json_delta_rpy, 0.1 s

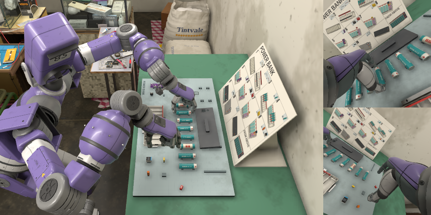R 509 -225 161, 0 -1 -100, 100 0 0, 51, tips 15 2 124, 15 92 126, 6 44 75, -10 41 66. L 593 70 32, 0 0 -100, -100 1 0, 40, tips 15 -8 125, 15 -82 125, 7 -44 70, -10 -40 62. Base. Camera 509 -857 911, -1 73 -68, 100 0 -1

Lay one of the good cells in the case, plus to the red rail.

{"left": {"position": {"x": 0.1, "y": -0.1, "z": 1.0}, "grip": 0.26, "middle": {"middle_x": 0.0, "middle_y": -0.1, "middle_z": -1.7}, "ring": {"ring_x": 0.0, "ring_y": 0.0, "ring_z": -1.7}}}
